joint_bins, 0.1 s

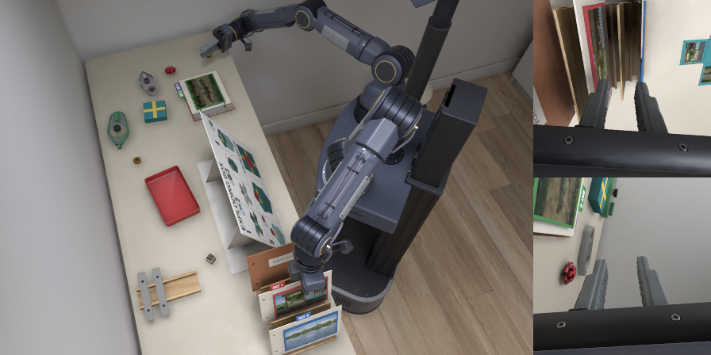R joints 14 82 -12 35 83 76 -48, 736 -139 101, 40 91 -10, -22 20 95, 30. L joints 33 -16 -48 105 -23 60 -37, 26 578 248, -9 14 -99, -61 78 16, 26. Torso joints 579. Base. Camera -51 975 1394, 22 -47 -85, -90 -43 0

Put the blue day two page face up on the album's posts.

128 128 128 128 128 128 128 69 129 133 122 129 130 119 130 60 128 128 128 128
